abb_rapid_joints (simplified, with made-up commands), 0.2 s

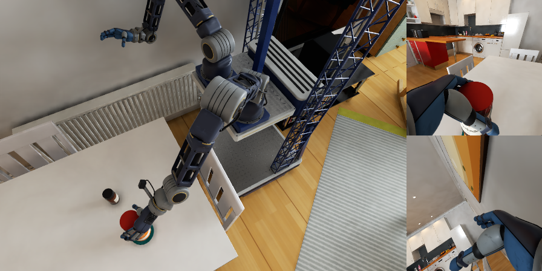R joints 79 52 26 117 104 89 -94, 604 -407 312, 63 75 17, 67 -65 37, 81, tips 13 -10 103, 18 89 104, 3 90 105, -11 90 102. L joints 36 46 10 99 139 23 -98, 821 366 190, 58 -47 -67, -63 -78 0, 81, tips 13 11 103, 18 -90 104, 4 -90 105, -11 -90 102. Torso joints 530. Camera 678 653 1064, -23 -46 -86, -89 46 -1
T_ROB_R: MoveAbsJ [78.7,52.3,25.6,117.2,103.5,88.7,-93.9], v10, fine, tool0;
T_ROB_R: g_MoveTo 80.6;
T_ROB_R: Set_thumb [12.5,-10.3,103.3];
T_ROB_R: Set_index [17.8,89.0,104.3];
T_ROB_R: Set_middle [3.3,89.6,105.3];
T_ROB_R: Set_ring [-10.6,89.9,102.2];
T_ROB_L: MoveAbsJ [35.9,46.1,9.8,98.5,139.1,23.3,-98.4], v10, fine, tool0;
T_ROB_L: g_MoveTo 80.6;
T_ROB_L: Set_thumb [12.6,10.8,103.0];
T_ROB_L: Set_index [17.6,-90.0,103.8];
T_ROB_L: Set_middle [3.5,-90.0,105.3];
T_ROB_L: Set_ring [-10.9,-90.2,102.3];
Set_torso [530.0];

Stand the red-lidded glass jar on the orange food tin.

T_ROB_L: MoveAbsJ [36.8,45.5,10.2,99.0,138.1,23.1,-97.9], v40, fine, tool0;
T_ROB_L: Set_thumb [12.6,10.1,103.8];
T_ROB_L: Set_index [17.9,-92.7,102.4];
T_ROB_L: Set_middle [3.6,-89.1,105.3];
T_ROB_L: Set_ring [-10.9,-89.2,102.3];
